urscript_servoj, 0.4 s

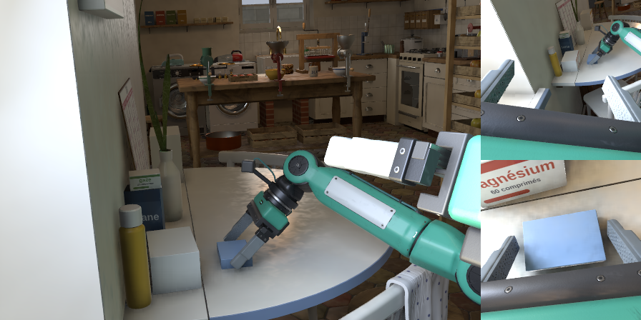R joints 15 7 47 96 27 -79 135, 565 -584 805, 71 -1 -71, -1 -100 0, 110. L joints 22 25 -21 127 79 -53 130, 506 30 1113, 31 -95 -7, -88 -25 -41, 110. Torso joints 659. Camera 676 389 1222, -13 -96 -23, -99 15 -5
servoj([0.2577, 0.1290, 0.8201, 1.6670, 0.4636, -1.3855, 2.3478]) # right
rq_move(0) # right
servoj([0.3903, 0.4400, -0.3586, 2.2172, 1.3814, -0.9287, 2.2699]) # left
rq_move(0) # left
set_torso([0.659])

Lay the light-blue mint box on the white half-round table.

servoj([0.2590, 0.1291, 0.8191, 1.6686, 0.4615, -1.3874, 2.3501]) # right
rq_move(56) # right
